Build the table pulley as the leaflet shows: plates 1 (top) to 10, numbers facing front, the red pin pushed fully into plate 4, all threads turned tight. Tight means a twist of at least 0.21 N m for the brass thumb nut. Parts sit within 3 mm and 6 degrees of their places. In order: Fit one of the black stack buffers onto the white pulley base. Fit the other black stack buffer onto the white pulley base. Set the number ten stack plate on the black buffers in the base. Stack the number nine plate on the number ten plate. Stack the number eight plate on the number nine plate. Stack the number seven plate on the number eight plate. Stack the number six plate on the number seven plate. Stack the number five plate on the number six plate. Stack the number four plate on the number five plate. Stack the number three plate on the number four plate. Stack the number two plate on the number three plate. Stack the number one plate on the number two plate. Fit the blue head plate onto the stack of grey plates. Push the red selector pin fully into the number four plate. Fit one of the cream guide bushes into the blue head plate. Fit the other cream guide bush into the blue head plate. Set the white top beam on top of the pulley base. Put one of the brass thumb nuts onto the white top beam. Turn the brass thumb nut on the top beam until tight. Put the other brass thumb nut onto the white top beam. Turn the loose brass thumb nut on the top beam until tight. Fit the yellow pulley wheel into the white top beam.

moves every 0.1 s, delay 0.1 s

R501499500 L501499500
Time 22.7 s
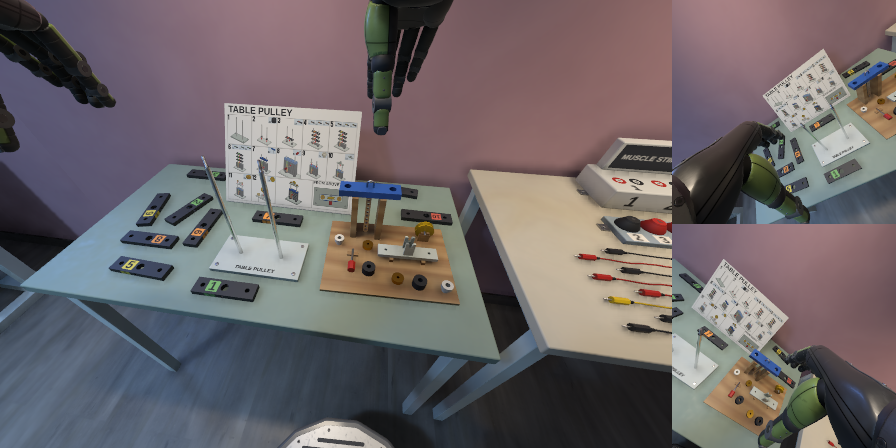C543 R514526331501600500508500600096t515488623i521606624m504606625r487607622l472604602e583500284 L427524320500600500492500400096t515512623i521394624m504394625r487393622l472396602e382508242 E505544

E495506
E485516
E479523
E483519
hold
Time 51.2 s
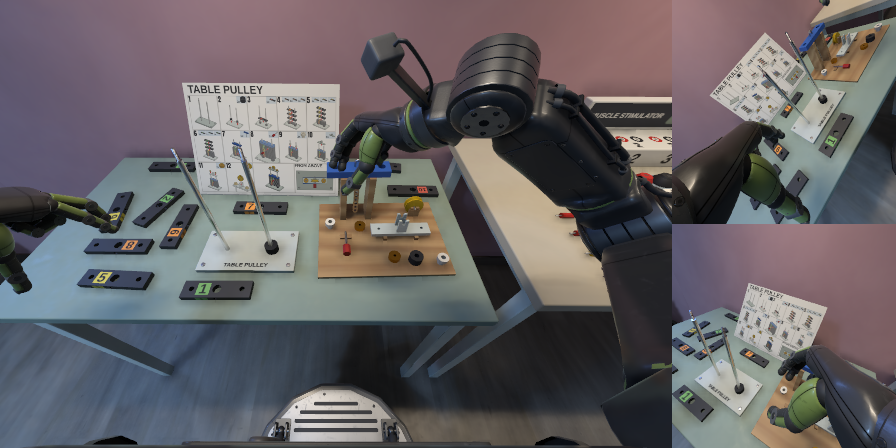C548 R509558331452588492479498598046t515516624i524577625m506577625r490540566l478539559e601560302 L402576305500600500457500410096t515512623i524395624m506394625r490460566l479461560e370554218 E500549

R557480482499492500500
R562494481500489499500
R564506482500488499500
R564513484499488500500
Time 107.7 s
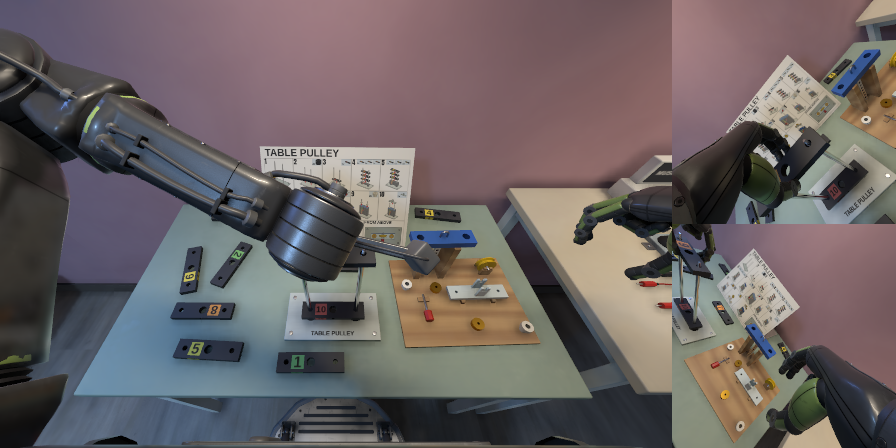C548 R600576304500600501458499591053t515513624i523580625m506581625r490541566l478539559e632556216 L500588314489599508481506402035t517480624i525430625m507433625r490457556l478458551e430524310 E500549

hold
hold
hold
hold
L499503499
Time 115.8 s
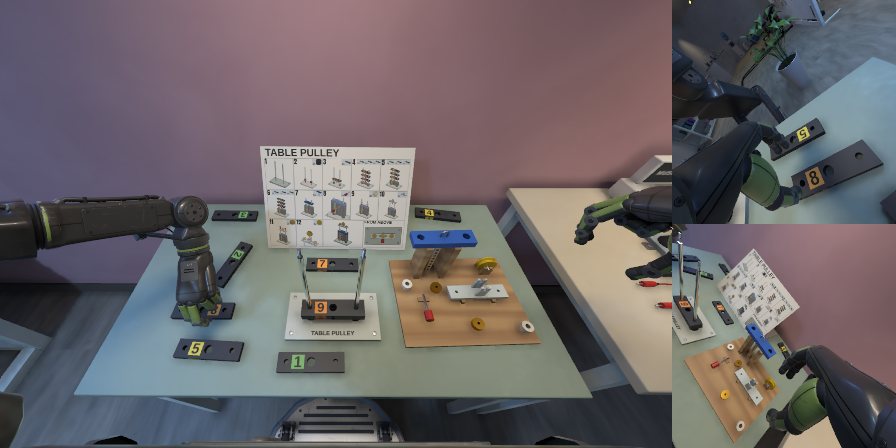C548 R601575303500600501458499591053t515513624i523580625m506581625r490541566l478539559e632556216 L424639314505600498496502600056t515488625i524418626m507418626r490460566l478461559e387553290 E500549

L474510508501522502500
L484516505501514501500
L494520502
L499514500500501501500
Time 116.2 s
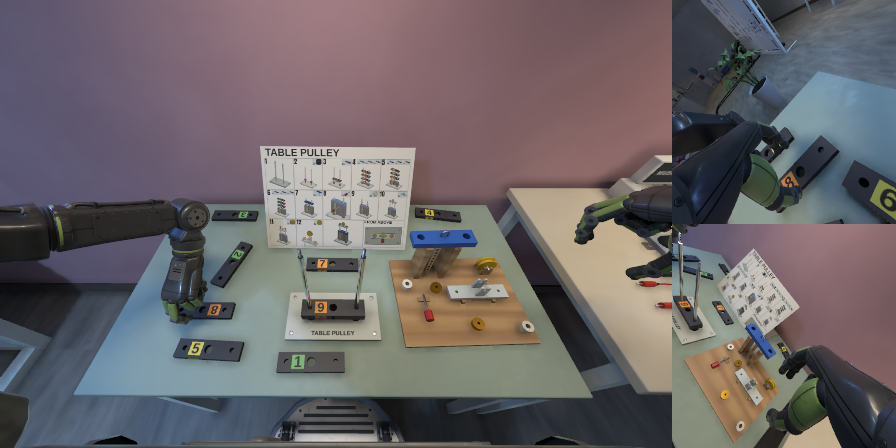C548 R601575304500600501458499591053t515513624i523580625m506581625r490541566l478539559e632556216 L415644317504600497522502597056t515488625i524418626m507418626r490460566l478461559e388556291 E500549

L500505499
L500500499
hold
hold
L499503499
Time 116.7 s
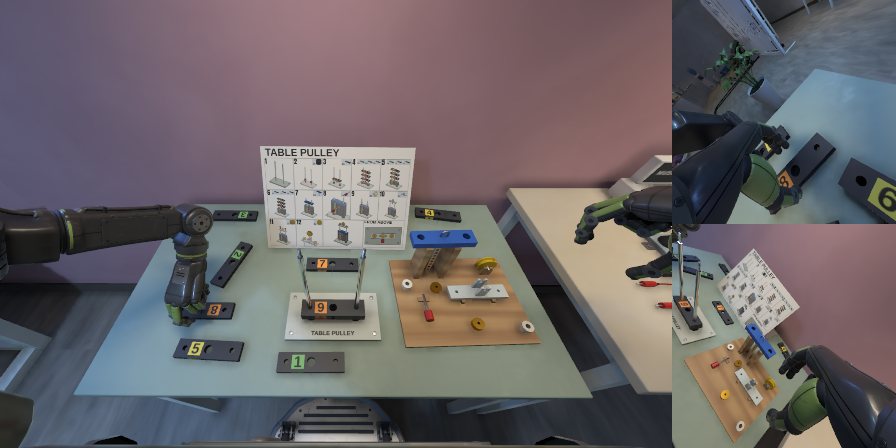C548 R601575304500600501458499591053t515513624i523580625m506581625r490541566l478539559e632556216 L415647317503600497523502597056t515488625i524418626m507418626r490460566l478461559e389558292 E500549

L499508499
L499514498
L499516499e502513500
L499514499e500513497
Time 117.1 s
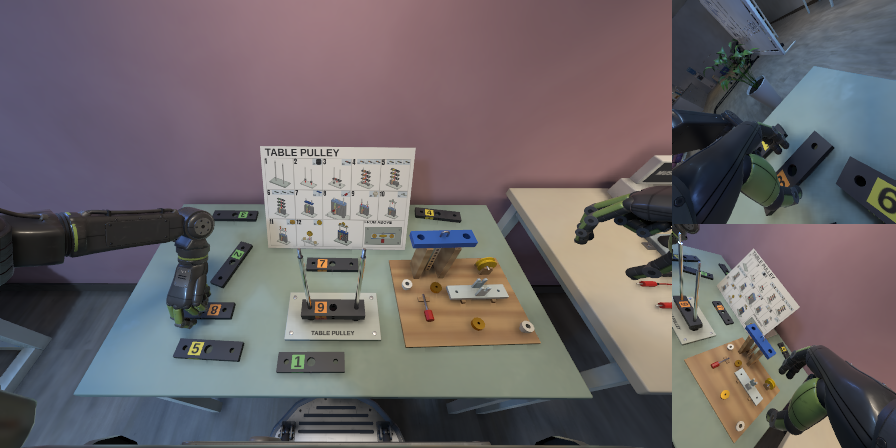C548 R601575304500600501458499591053t515513624i523580625m506581625r490541566l478539559e632557216 L415652316503600497523502597056t515488625i524418626m507418626r490460566l478461559e390561293 E500549

L499509499e501508499
L499504499501501500500
hold
hold
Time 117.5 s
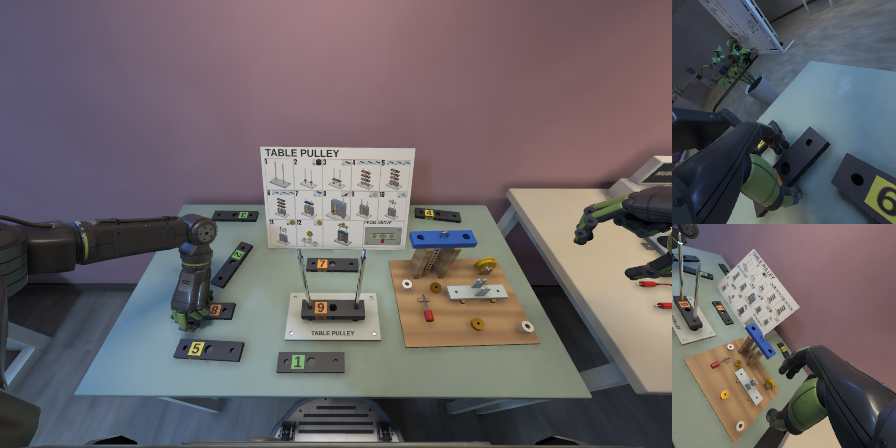C548 R601576304500600501458499591053t515513624i523580625m506581625r490541566l478539559e632557216 L415655316503600498523501597056t515488625i524418626m507418626r490460566l478461559e390564293 E500549

Lt500495500i500505500m500505500
hold
Li500505500m500506500
Li500505500m500506500
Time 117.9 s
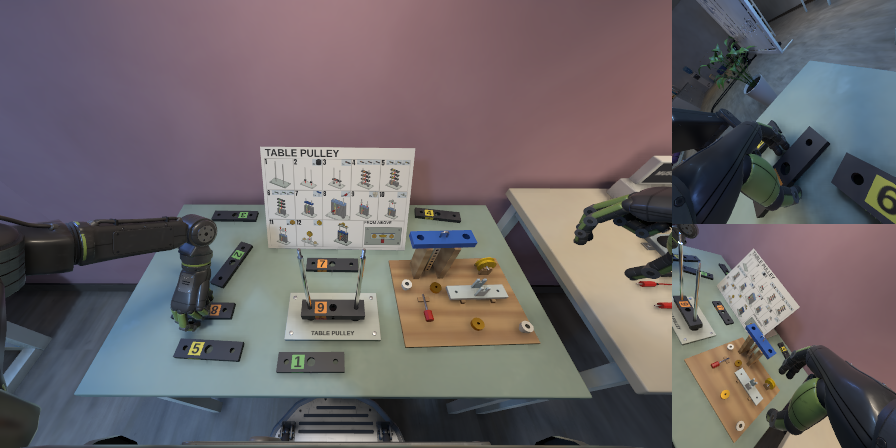C548 R601576304500600501458499591053t515513624i523580625m506581625r490541566l478539559e632557216 L415655317502600499523501597051t515487625i524421626m507422626r490460566l478461559e390564292 E500549

Lt500495500i500505500m500506500
Li500506500m500506500
Lt501500500i500506500m500506500
Lt500501500i500501500m500506500
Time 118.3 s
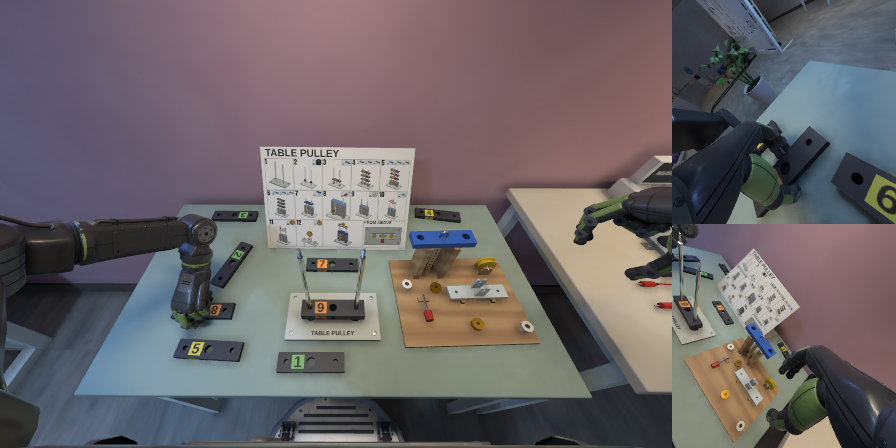C548 R601576304500600501458499591053t515513624i523580625m506581625r490541566l478539559e632557216 L415655317502600498523501597045t515486625i524425626m506428626r490460566l478461559e390564292 E500549

Lt501495499i499503499m500503499
Lt501482497i499508498m499507497r500500498l500499498
Lt502471494i498513497m499511495r500500497l501500497
Lt503470493i499514497m499513495l501499497
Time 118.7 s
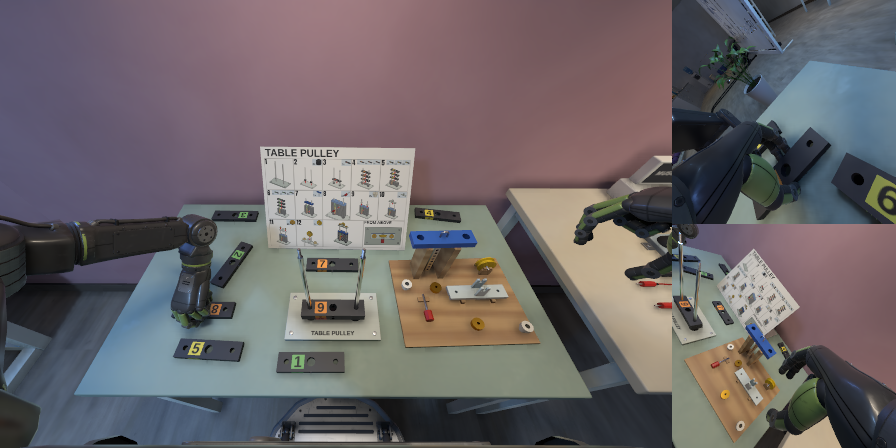C548 R601576304500600501458499591053t515513624i523580625m506581625r490541566l478539559e632557216 L415655317502600498524501597037t515482624i524429625m506433625r490460564l479461558e390564292 E500549

Lt502470493i498515497m500514495r500500497l501499497
Lt502471492i499515496m500515494r500500497
Lt502470492i498515496l500500498
Lr500500497l500500498
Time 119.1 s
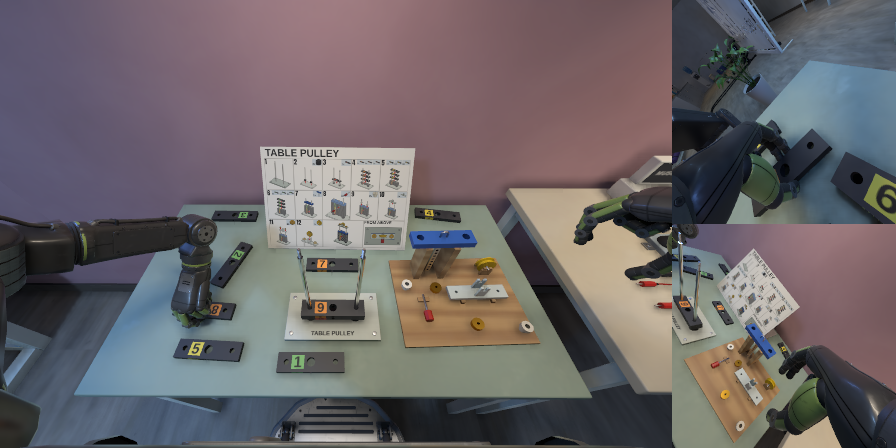C548 R601576304500600501458499591053t515513624i523580625m506581625r490541566l478539559e632557216 L415655317502600499523501597034t515481624i524431625m507434625r490460561l479460555e390564292 E500549

hold
Lr500499497l500499498
hold
hold
Lr499499498l500499498
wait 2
L499497499r500498499
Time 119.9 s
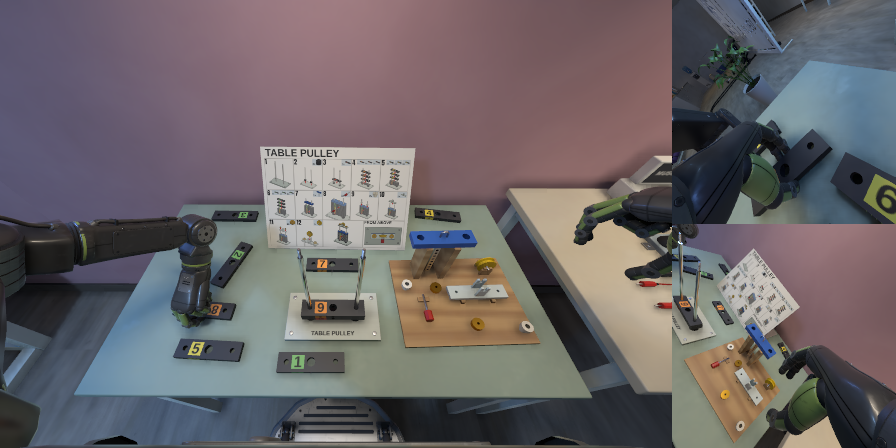C548 R601576304500600501458499591053t515513624i523580625m506581625r490541566l478539559e632557216 L415655317502600499523501597034t515481624i523431625m507434625r490458556l478458551e390564292 E500549

L500490499498499500500
L504479500499495500500
L509469500500491500500
L517462500500483499500
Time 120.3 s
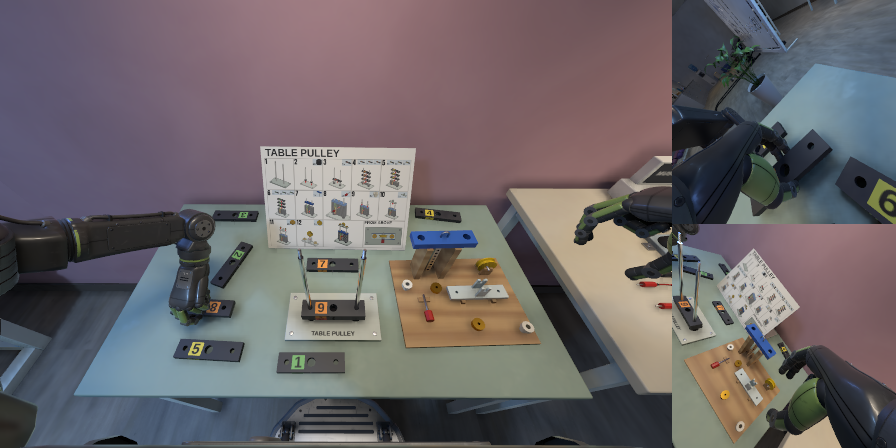C548 R601576303500600500458499591053t515513624i523580625m506581625r490541566l478539559e632556215 L416650316502600498519502598034t514481624i523431625m507434625r490457556l478458551e390562291 E500549

L523459501500476500500e494484496
L527460502500472500500e494485495
L529461501499470500500e493486493
L529461501499469499500
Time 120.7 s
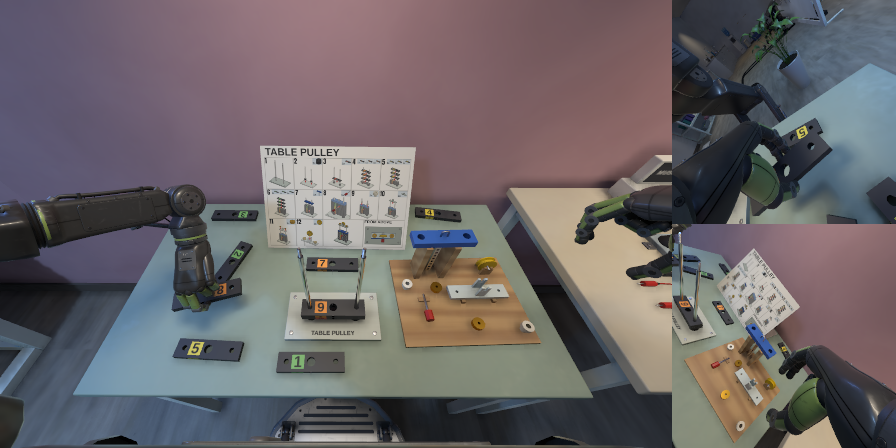C548 R601575303500600500458499591053t515513624i523580625m506581625r490541566l478539559e632556216 L428631317503600499477502597034t514481624i523431625m507434625r490457556l478458551e386554288 E500549

L529462501500469499500
L529461502500469500500
L529461501500470500500
L529461501500470499500e492486488
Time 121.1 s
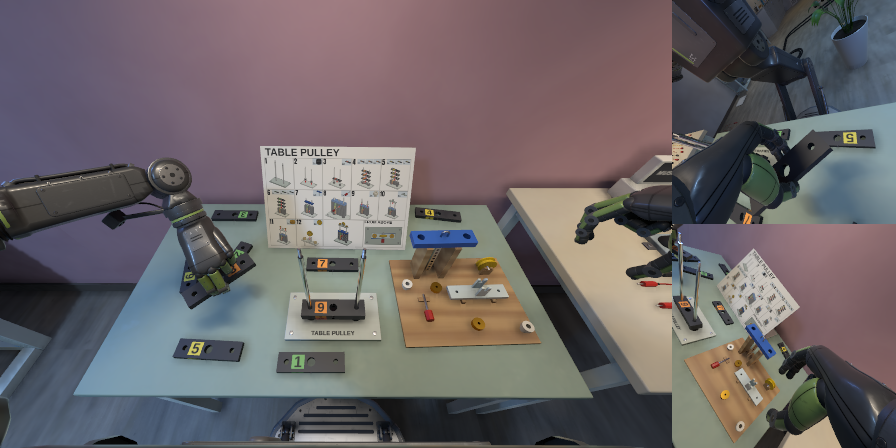C548 R601575304500600500458499591053t515513624i523580625m506581625r490541566l478539559e632556216 L439617318503600500441502580034t514481624i523431625m507434625r490457556l478458551e383551285 E500549

L529462501500470499500e494485490
L529462502500469500500e494484489
L529462501500469500500
L529461501500470499500
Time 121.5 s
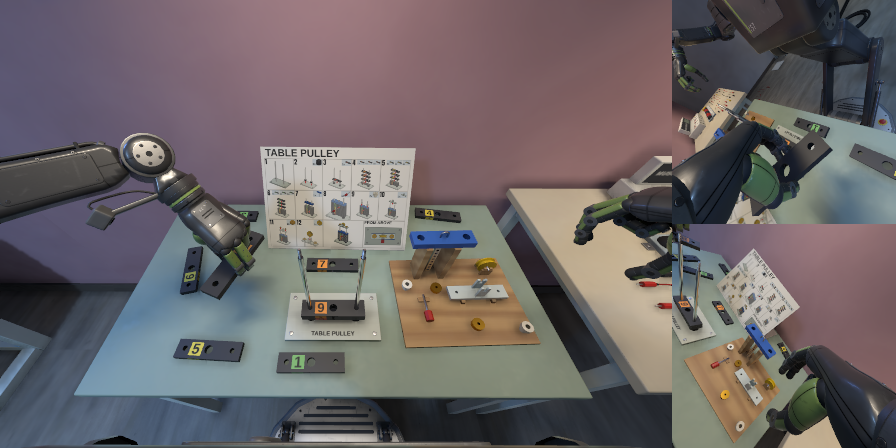C548 R601575303500600500458500591053t515513624i523580625m506581625r490541566l478539559e632556216 L454599319503600502409502541034t514481624i523431625m507434625r490457556l478458551e380543279 E500549

L528461501500470499500
L528461501500469500500
L529462501500469500500e504475498
L528464501500470499500e508469499
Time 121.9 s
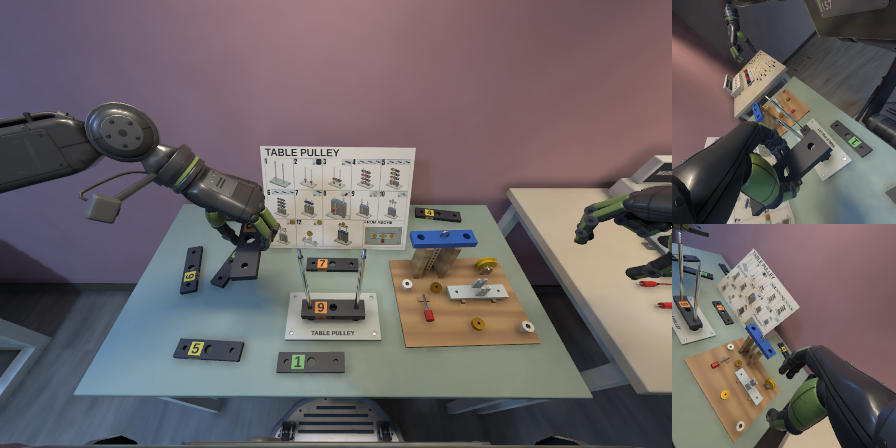C548 R601575304500600500458499591053t515513624i523580625m506581625r490541566l478539559e632556216 L467583320502600504400502496034t514481624i523431625m507434625r490457556l478458551e380535278 E500549

L527469500500470499500
L524477499500469500500
L521485497499469500500
L520491496500469499500
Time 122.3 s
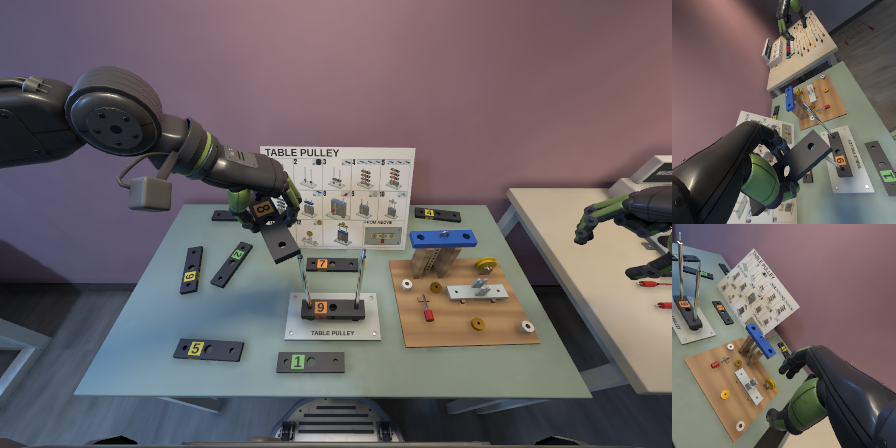C548 R601575304500600500458499591053t515513624i523580625m506581625r490541566l478539559e632556216 L477574320500600505412502453034t514481624i523431625m507434625r490457556l478458551e386521278 E500549

L519494496500469499500
L518497496500469500500
L518498496500469500500
L519500495500469500500e546465511
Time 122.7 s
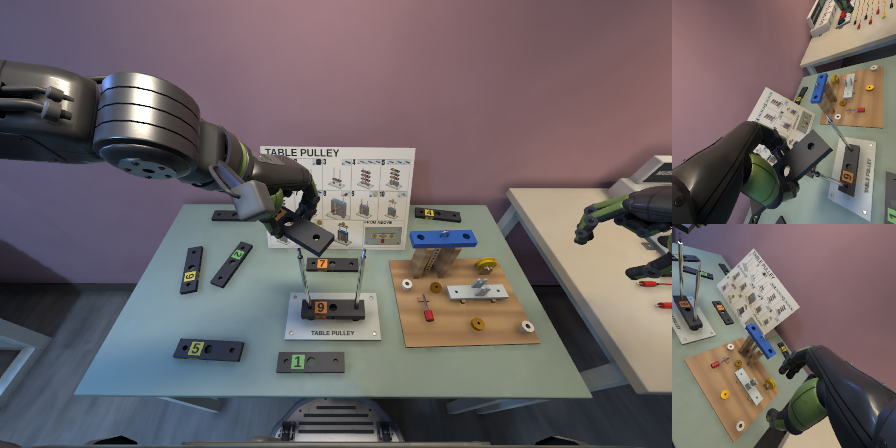C548 R601575304500600500458499591053t515513624i523580625m506581625r490541566l478539559e632556216 L486573319498600505442503419034t514481624i523431625m507434625r490457556l478458551e399507282 E500549

L519502494500469500500t504470491e551467511
L516504494500472500500e551475510
L513506495500477500500e544483509
L508506497500485500500e531491507
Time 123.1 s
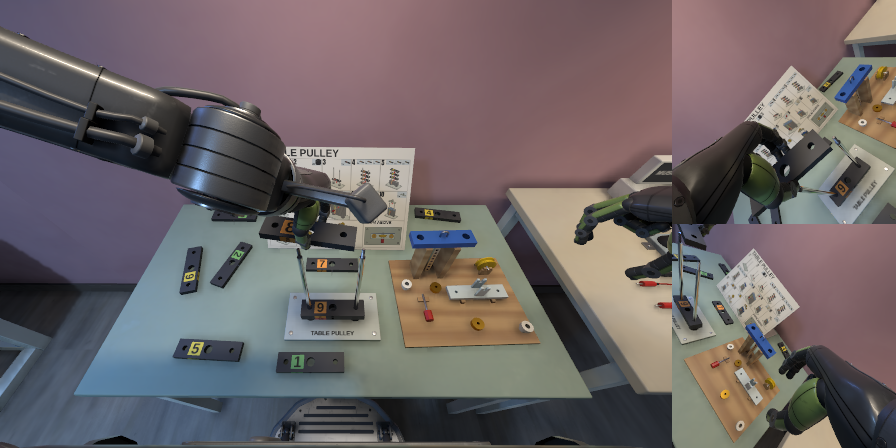C548 R600576304500600500458499591053t515513624i523580625m506581625r490541566l478539559e632556216 L493575316497600504478503403034t515481624i523430625m507434625r490457556l478458551e419496287 E500549

L503505498500493500500e517497505
L499502499e507500502
L498500499500499500500e503500500
Le502500500
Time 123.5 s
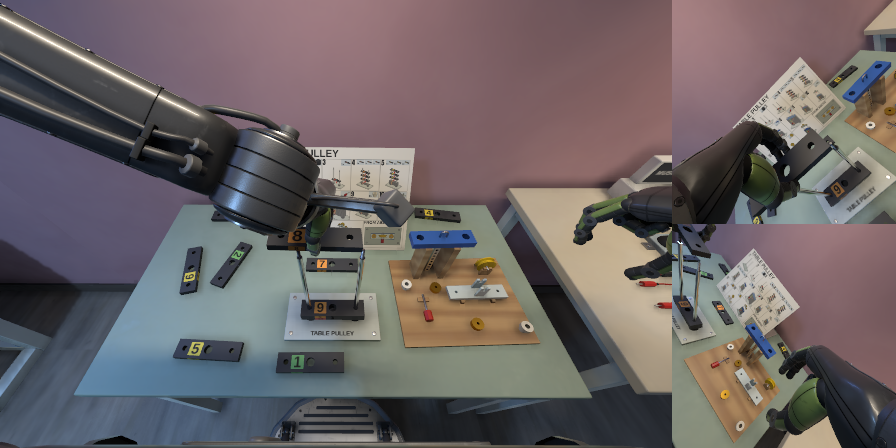C548 R600576304500600501458499591053t515513624i523580625m506581625r490541566l478539559e632556216 L494578316496600504484503401034t515481624i523430625m507434625r490457556l478458551e423495288 E500549

hold
hold
hold
L505498499500501498500
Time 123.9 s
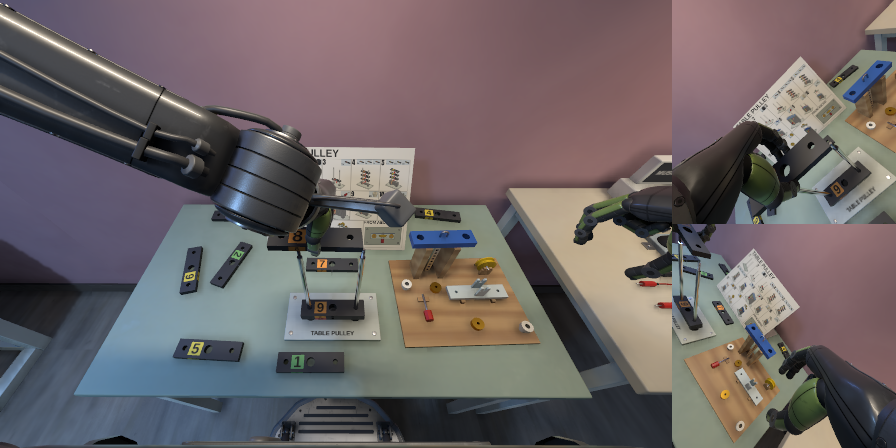C548 R600576304500600501458499591053t515513624i523580625m506581625r490541566l478539559e632556216 L494578316496600504485504401034t515481624i523430625m507434625r490457556l478458551e424495288 E500549

L510499497500501497500
L513502496500501496500
L512506497499501496500
L507511498e511503507
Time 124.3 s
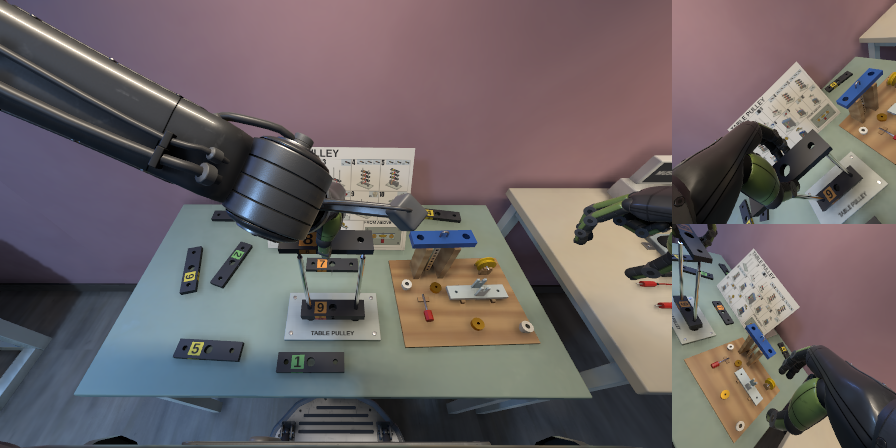C548 R600576304500600501458499591053t515513624i523580625m506581625r490541566l478539559e632556216 L500579315502600504483504401034t515481624i523430625m507433625r490457556l478458551e427496291 E500549

L502514499e510504507
L499513499e508505507
L498509499e505504505
L498503499
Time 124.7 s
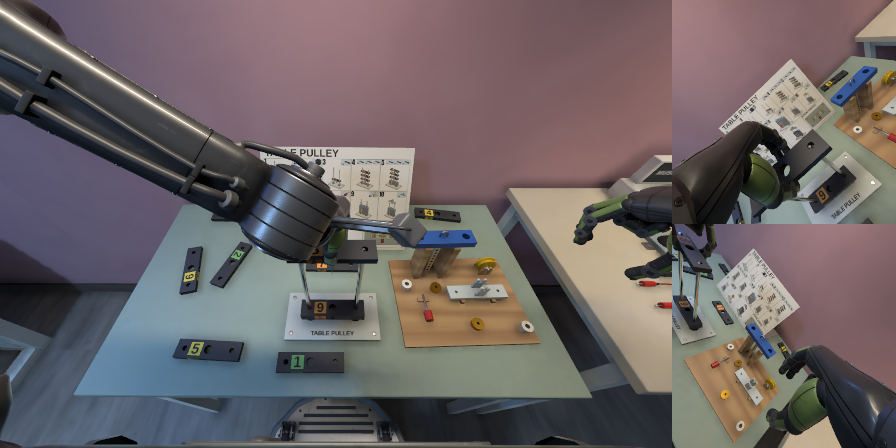C548 R600576304500600500458499591053t515513624i523580625m506581625r490541566l478539559e632556216 L501585315502600503483504401034t515481624i523430625m507434625r490457556l478458551e430498293 E500549

hold
L499498499
hold
Lt502471492i499514497
L498499499501500500500
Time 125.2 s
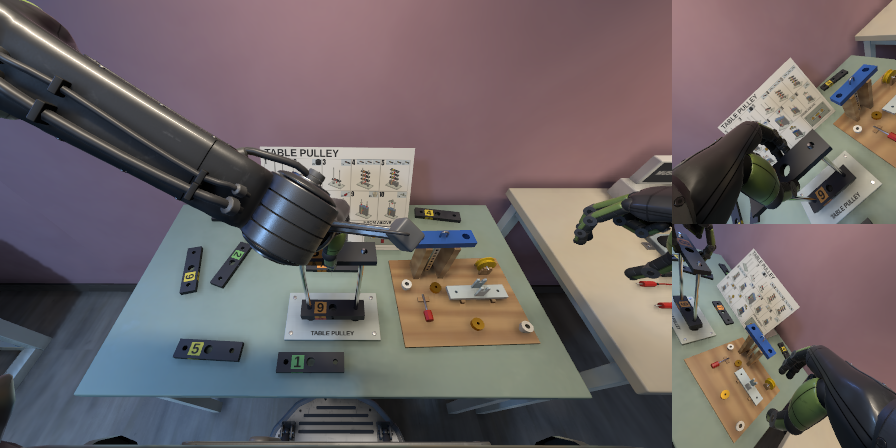C548 R600576304500600501458499591053t515513624i523580625m506581625r490541566l478539559e632556216 L501586315502600503483504401034t515481624i523430625m507434625r490457556l478458551e430498294 E500549

L498500499
L498501499
L499501500
L499501500
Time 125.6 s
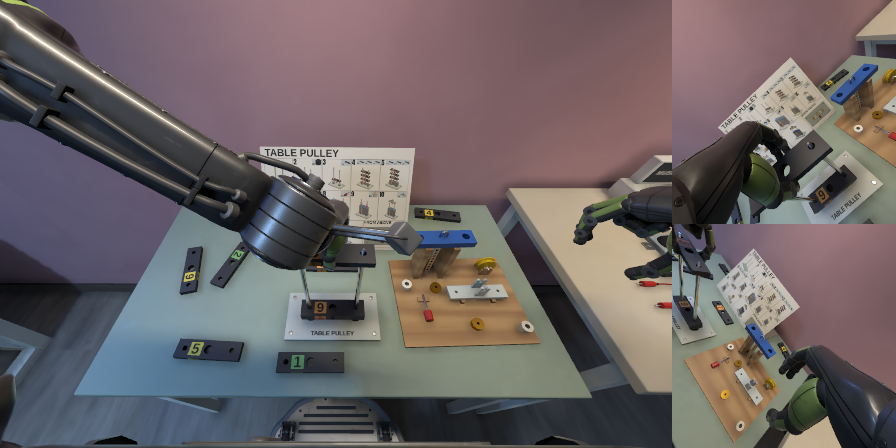C548 R600576304500600501458499591053t515513624i523580625m506581625r490541566l478539559e632556216 L500587315502600504483504402034t515481624i524430625m507433625r490457556l478458551e430499294 E500549

L499501499
L499500499
hold
hold
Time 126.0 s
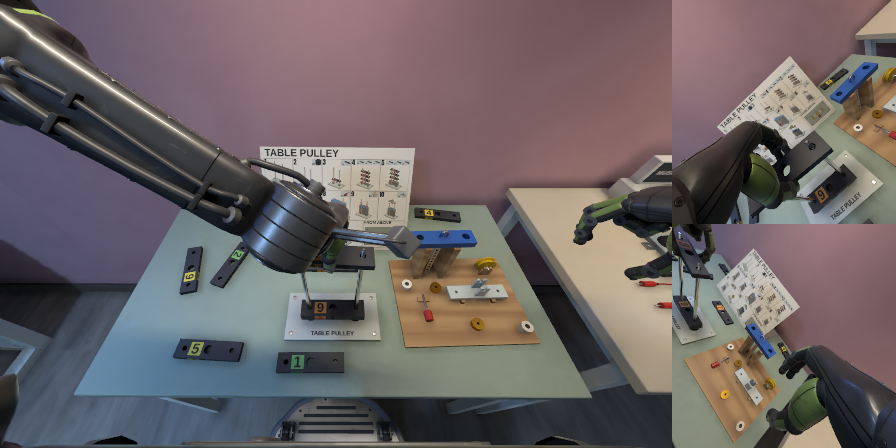C548 R600576304500600501458499591053t515513624i523580625m506581625r490541566l478539559e632556216 L500588315502600504483504402034t515481624i524430625m507433625r490457556l478458551e431499295 E500549

L498496500500499497500
L497494500500498494500
L498495499500499495500
L498499499
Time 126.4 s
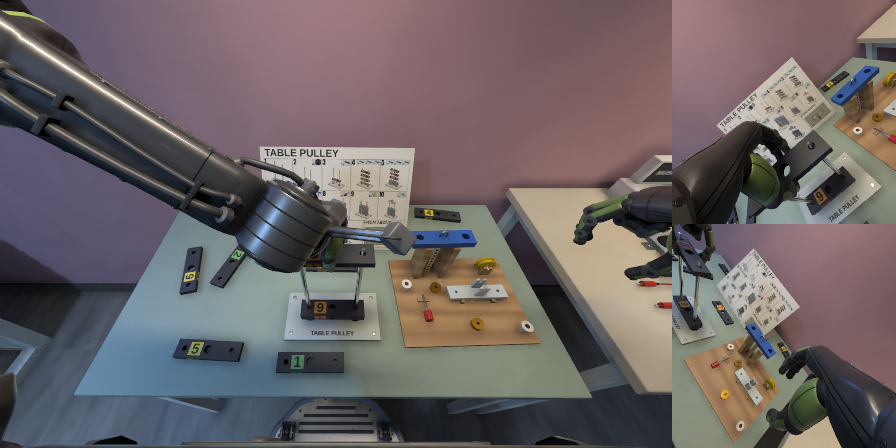C548 R600576304499600501458499591053t515513624i523580625m506581625r490541566l478539559e632556216 L500587315506600504485505401034t515480624i524430625m507433625r490457556l478458551e428500295 E500549

L499501499
hold
L499499499
hold
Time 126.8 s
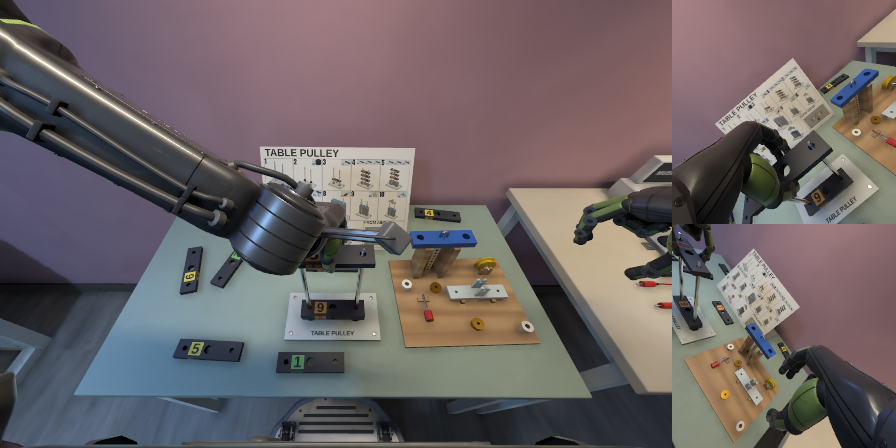C548 R600576304500600500458499591053t515513624i523580625m506581625r490541566l478539559e632556216 L500588315508600504485505401034t515480624i524430625m507433625r490457556l478458551e428501295 E500549

hold
hold
L500503500500500501500
L500510500500500503500
L500521499500500505500
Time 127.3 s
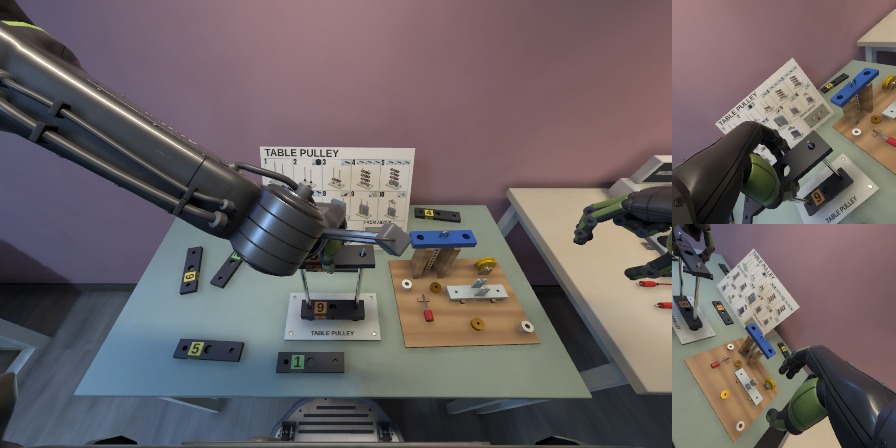C548 R600576304500600501458499591053t515513624i523580625m506581625r490541566l478539559e632556216 L500589315507600504485505401034t515480624i524430625m507433625r490457556l478458551e428501296 E500549

L500530499500500505500e518527523
L500536499500500503500e511542529
L499539499500500502500e505552530
L499540499e502556526
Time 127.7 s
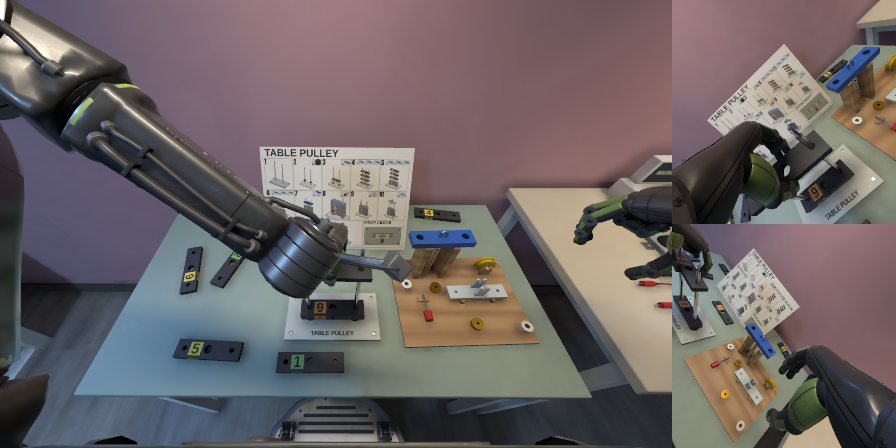C548 R600576304499600501458499591053t515513624i523580625m506581625r490541566l478539559e632556216 L500602315501600504485504401034t514480624i524430625m507433625r490457556l478458551e434512305 E500549

L500540499500500500500e499558521
L500540498e498558515
L499539498e496558509
L499538498500500499500e494551505
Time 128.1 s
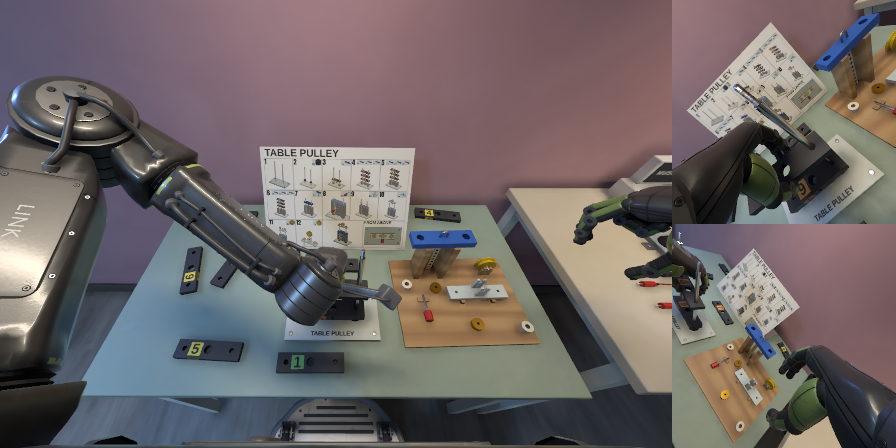C548 R600576303500600501458499591053t515513624i523580625m506581625r490541566l478539559e632557216 L500622315500600504485504401034t514480624i524430625m507433625r490457556l478458551e434543315 E500549

L500536498e496546501
L500529498e496540498
L500522498e498527498
L500511499e501511499
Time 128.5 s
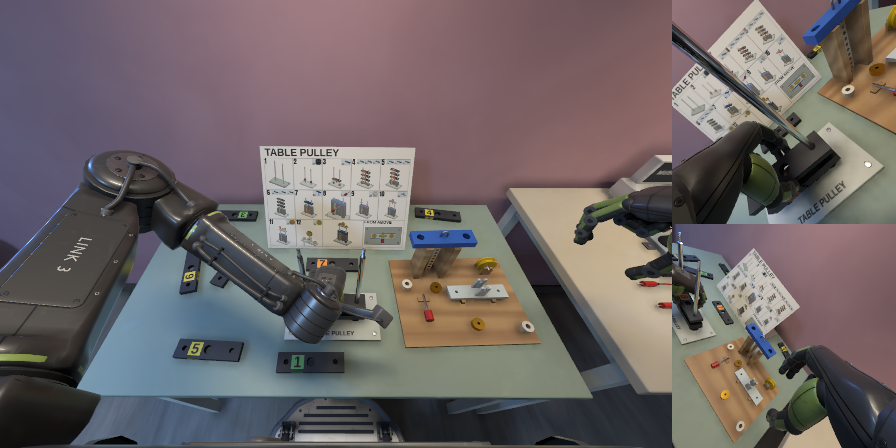C548 R600575303500600500458499591053t515513624i523580625m506581625r490541566l478539559e632556215 L500638315500600504486504401034t514480624i524430626m507433625r490457556l478458551e432560315 E500549

L500505499e502503500
hold
hold
Lt504471492i499515496m499514495
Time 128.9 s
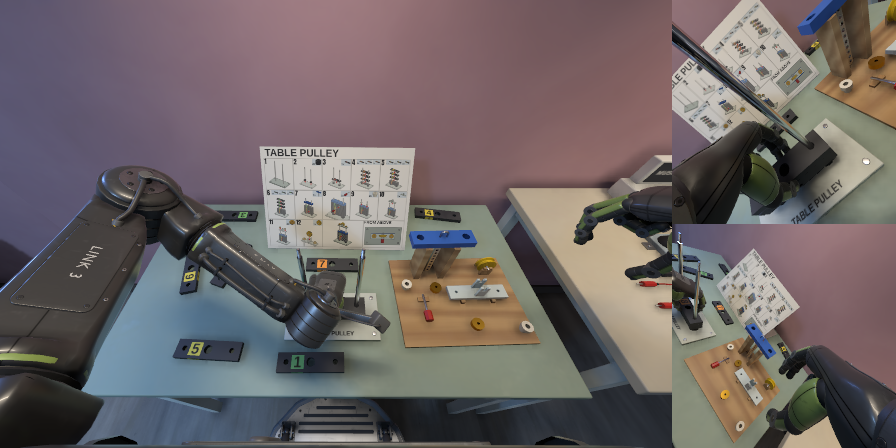C548 R600576304500600501458499591053t515513624i523580625m506581625r490541566l478539559e632556216 L500640315500600504485504401034t514480624i524430626m507433625r490457556l478458551e432561315 E500549

hold
L500499499t503478495i499511497m499511496
Lt501492499i499504499m500504498
Lt500501500i499499500m500499500
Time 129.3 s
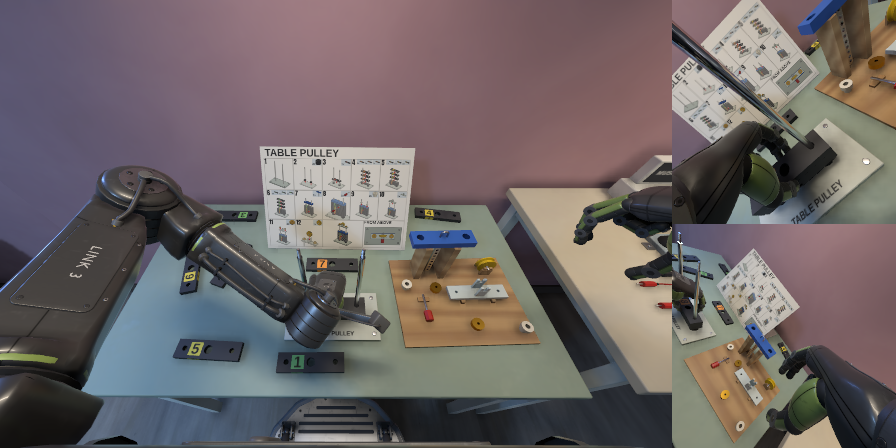C548 R600576304500600500458499591053t515513624i523580625m506581625r490541566l478539559e632556216 L500641315500600504486504401034t515481624i524430625m506433626r490457556l478458551e432562315 E500549

L499499498t500503500i500497500m500497500
Lt500504500i500495500m500495500
Lt500509500i500490500m500486499r500502504l500502504
Lt500505500m500487499l500501503
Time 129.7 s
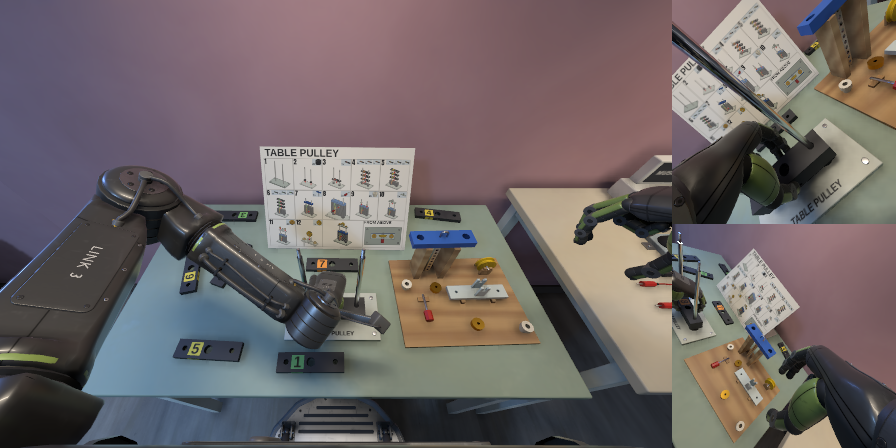C548 R600576304500600500458499591053t515513624i523580625m506581625r490541566l478539559e632556216 L500640315500600504485504401043t514484624i524426625m507429626r490457556l478458551e432562315 E500549

Lt501502500i500495500m500492500r500502507l501502506
Lt501498500m500499500r500500504l500501502
Li500501500r500500504l500500502
Lr500500502l500500502
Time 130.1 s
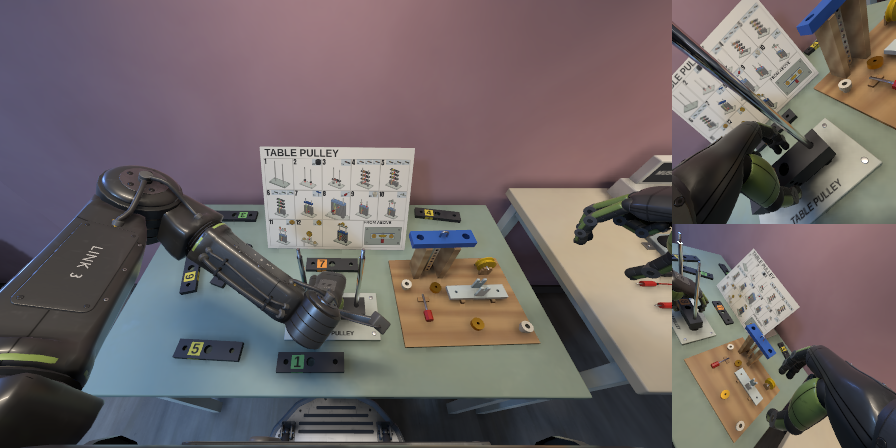C548 R600576304500600501458499591053t515513624i523580625m506581625r490541566l478539559e632556216 L500640315500600504485504401055t515488624i524419626m507418625r490459562l478460556e432561315 E500549

Lr500500502
Lr500500502
Ll500500502
Lr500501501
L500498500r500501501l501500501
L501494498500500501500
L503488494501500502500e504502501
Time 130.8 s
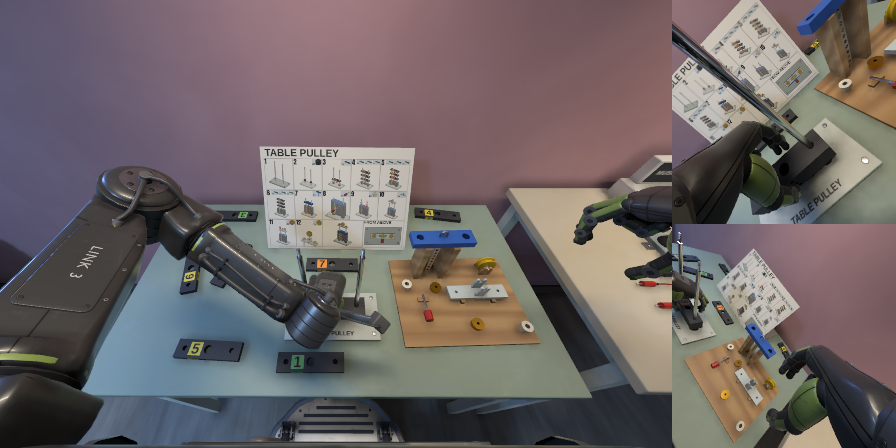C548 R600576304500600501458499591053t515513624i523580625m506581625r490541566l478539559e632556216 L500640315500600504485504401053t515487624i524420626m507419625r490460566l479460559e433561315 E500549

L504481484501500503500e507508500
L504477473500500504500e515504502
L503478464e522501503
L502482460e528498503
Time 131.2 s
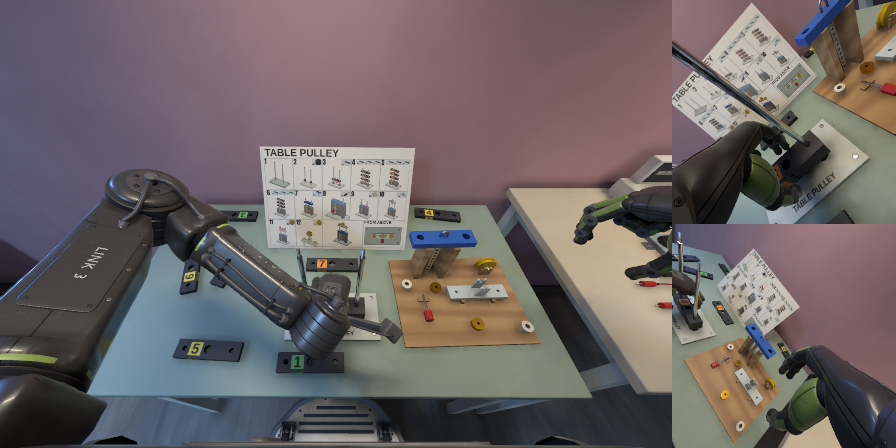C548 R600575304500600500458499591053t515513624i523580625m506581625r490541566l478539559e632556216 L502632306495600504485504401053t515487624i524420626m507419625r490460566l479460559e438562315 E500549

L501487468e526499501
L500493481e517501500
L500497491
hold
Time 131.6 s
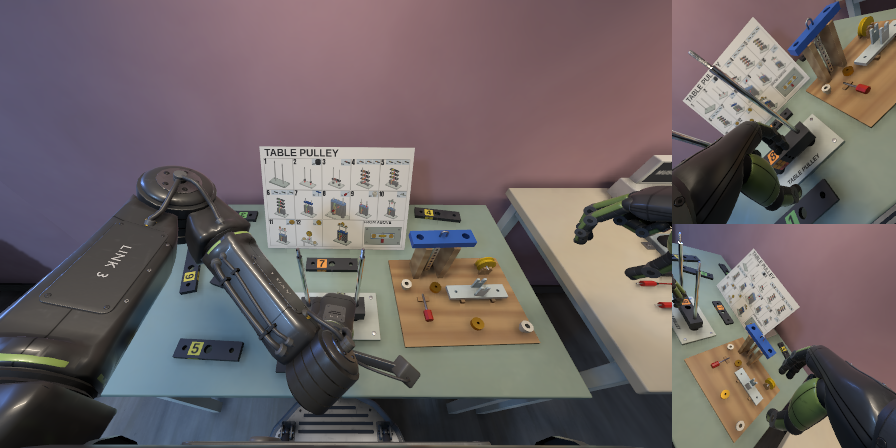C548 R600576304499600501458499591053t515513624i523580625m506581625r490541566l478539559e632556216 L503627295495600505485504401053t515487624i524420626m507419625r490460566l479460559e445563316 E500549

hold
hold
Li500499500
Lt515494501i501490499m500496501r500500501
Lt542471493i502471494m500480502r499500517l500501506
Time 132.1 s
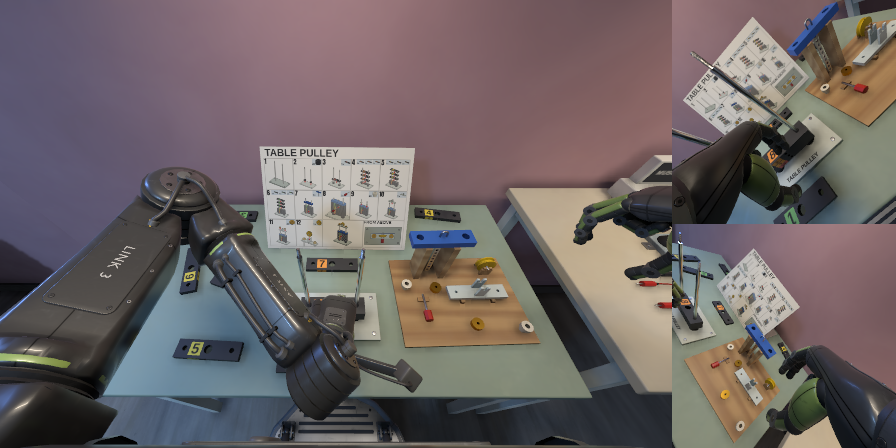C548 R600576304500600501458499591053t515513624i523580625m506581625r490541566l478539559e632556216 L503627294495600504485504401054t518486625i524417625m507419626r490460566l479460559e446563316 E500549

Lt553448477i502452484m499458497r496473548l496494529
Lt538432460i502451475m498440482r491421546l488461544
Lt505434454i501471482m498454480r493402517l479424524
Lt485455468i500488490r496424488l482425498
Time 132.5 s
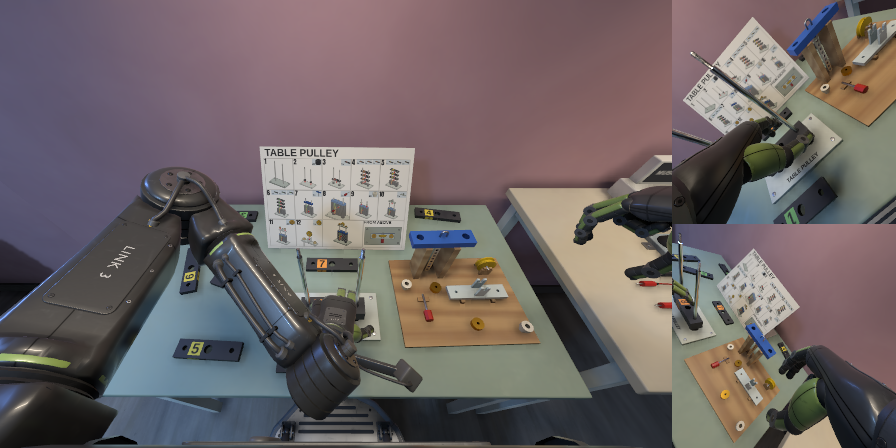C548 R600576304500600501458499591053t515513624i523580625m506581625r490541566l478539559e632556216 L503627294495600504485503401042t574418588i526364604m505359614r483392620l464427605e445563316 E500549

Lt483477484i500493493m499490491l493461489
Lt490496501i501499499m500503503r500490491l498489492
Lt495507511i502507506m500544520r501522513l500507505
Lt491516517i502521517m500595503r505577512l508538513
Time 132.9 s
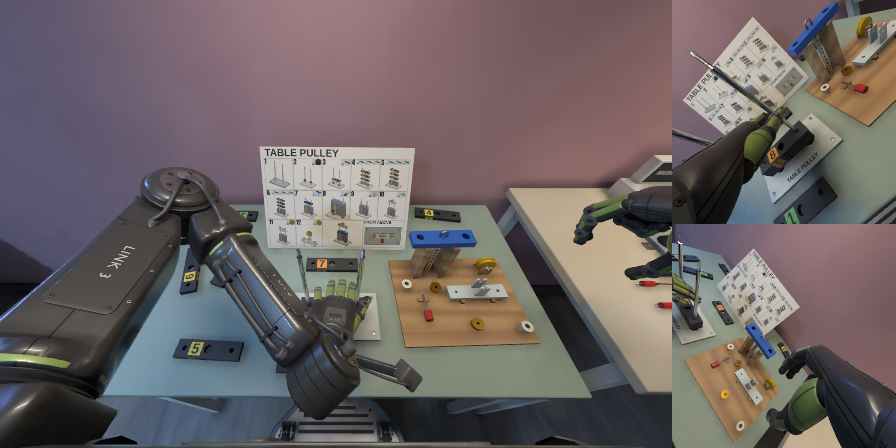C548 R600576304500600501458499591053t515513624i523580625m506581625r490541566l478539559e632556216 L503627294495600504485504401025t557397576i526360600m504354609r482360602l458385592e445563316 E500549

Lt482520516i500526518m501599456r507601475l518573493
Lt479516511i501520513m502562438r506575441l518569461
Lt484509503r503529445l519536451
Lt493505500i501505503l507506471
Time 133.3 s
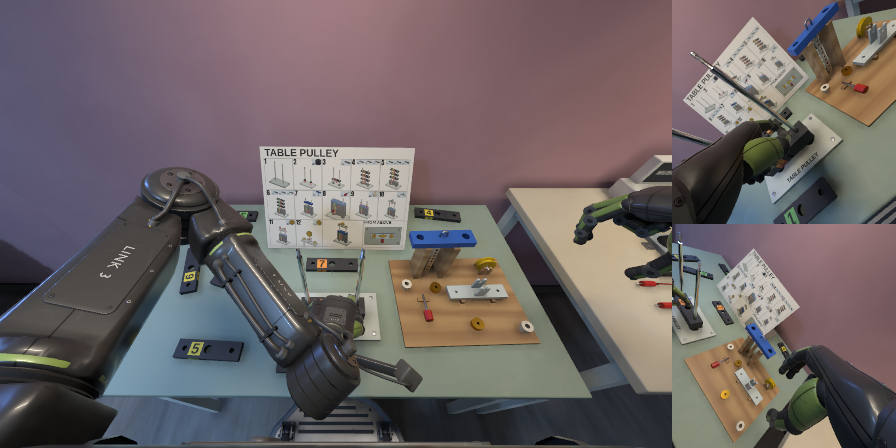C548 R600576304500600501458499591053t515513624i523580625m506581625r490541566l478539559e632556216 L503627294495600504485504401000t534418594i528387620m506460568r490463565l479463567e446563316 E500549

Lt499503500m500499496l500500491
L498498500i500502501r500500498l500500497
L497491501t500502501l500500498
L496482504500499500500l500500498
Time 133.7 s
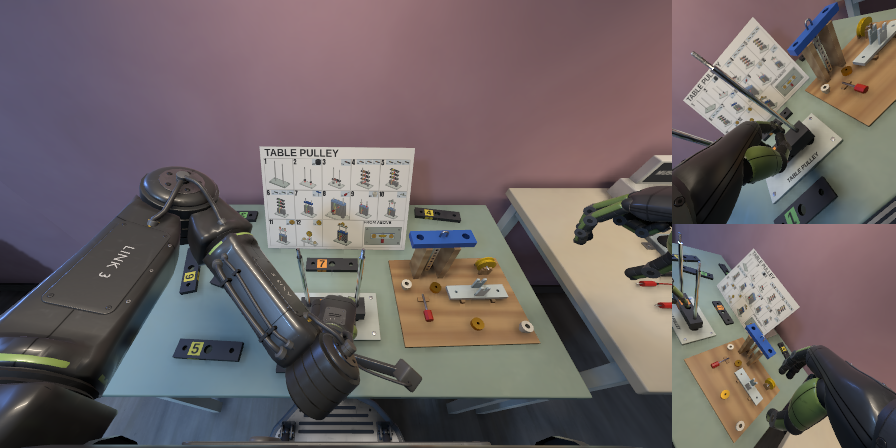C548 R600576304500600501458499591053t515513624i523580625m506581625r490541566l478539559e632556216 L503627294495600504485503401000t533421594i528390622m506459564r490463559l478463557e445563316 E500549

L495466509500498500500l500500498
Re500500498 L494453513e485458501
L495445516500501500500e481443498
L497443518500503499500e475448493
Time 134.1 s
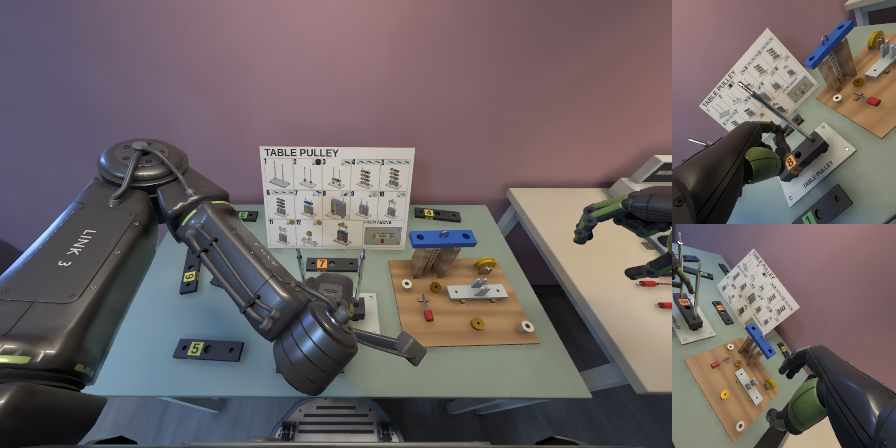C548 R600575304500600501458499591053t515513624i523580625m506581625r490541566l478539559e632556216 L501607300495600504486504401000t533422594i528390622m506459564r490463559l478463554e438545316 E500549

L498449520499507499500
L497458522499512499500
L494475523499518499500
L492490524499524499500e452513486
